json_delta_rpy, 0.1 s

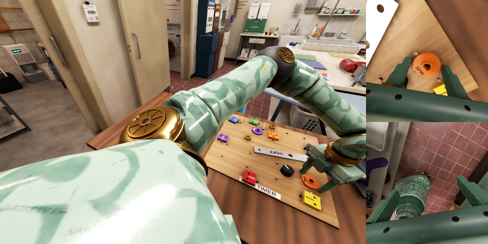R 445 -281 175, 0 0 -100, 0 -100 0, 110. L 568 277 28, 0 0 -100, 5 -100 0, 61. Base. Head 83 38. Camera 97 86 476, 9 78 -62, 99 -12 0

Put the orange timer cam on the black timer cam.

{"left": {"position": {"x": 0.0, "y": 0.0, "z": -1.3}, "rotation": {"roll": 0.0, "pitch": -0.2, "yaw": 0.0}}}
